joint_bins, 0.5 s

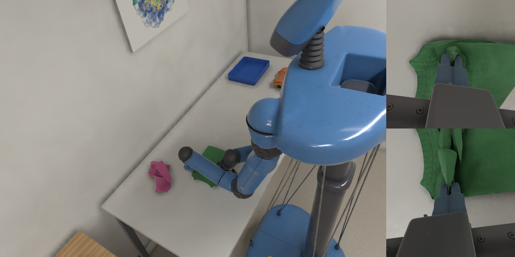R joints -54 4 99 -19 -88 52, 396 95 841, 40 1 -92, 1 -100 -1, 4. L joints -6 12 89 19 -93 10, 535 96 841, 11 -34 -94, 1 -94 34, 4. Torso joints 705. Base. Camera -172 848 2086, 49 -55 -68, -83 -54 -16

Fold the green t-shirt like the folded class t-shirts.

130 128 126 135 136 129 0 138 127 124 137 130 118 0 128 128 128 128
